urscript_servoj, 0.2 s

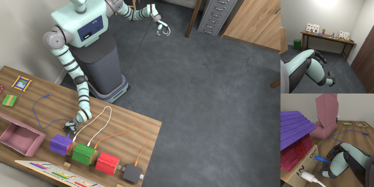R joints 41 5 37 80 -25 -115 171, 488 -532 32, 38 -58 -72, -89 -45 -10, 11, tips 15 23 91, 15 56 91, 5 37 63. L joints -2 31 36 139 74 -86 95, 420 377 201, 60 -60 -53, -71 -71 1, 17, tips 14 -19 90, 14 -60 92, 5 -37 63. Torso joints 223. Base. Camera 948 -325 1210, -28 26 -92, 67 74 0
servoj([0.7242, 0.0843, 0.6542, 1.3897, -0.4369, -2.0103, 2.9817]) # right
rq_move(222) # right
set_thumb([0.015, 0.023, 0.091]) # right
set_index([0.015, 0.056, 0.091]) # right
set_middle([0.005, 0.037, 0.063]) # right
servoj([-0.0320, 0.5431, 0.6346, 2.4187, 1.2975, -1.5019, 1.6579]) # left
rq_move(201) # left
set_thumb([0.014, -0.019, 0.090]) # left
set_index([0.014, -0.060, 0.092]) # left
set_middle([0.005, -0.037, 0.063]) # left
set_torso([0.223])
set_base([0.000, 0.000, 0.0000])

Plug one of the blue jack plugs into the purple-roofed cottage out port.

servoj([0.7243, 0.0837, 0.6542, 1.3894, -0.4374, -2.0104, 2.9827]) # right
rq_move(225) # right
set_thumb([0.014, 0.025, 0.091]) # right
set_index([0.015, 0.054, 0.091]) # right
rq_move(200) # left
set_thumb([0.014, -0.018, 0.091]) # left
set_index([0.014, -0.060, 0.091]) # left
set_middle([0.005, -0.037, 0.064]) # left
